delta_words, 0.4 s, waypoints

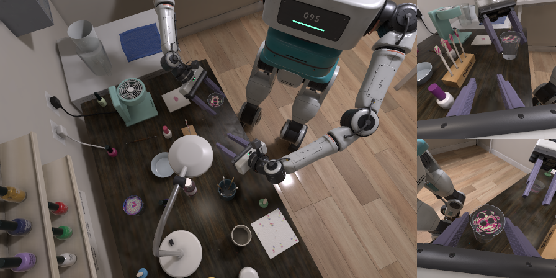R 2 942 573, 68 65 -35, -45 0 -89, 82. L 29 942 403, -59 50 63, 73 0 68, 50. Base. Camera 994, -4 91 40, 100 4 0

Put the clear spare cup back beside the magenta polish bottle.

R right 0 tipaway 0 close 6 L right 0 B500500500
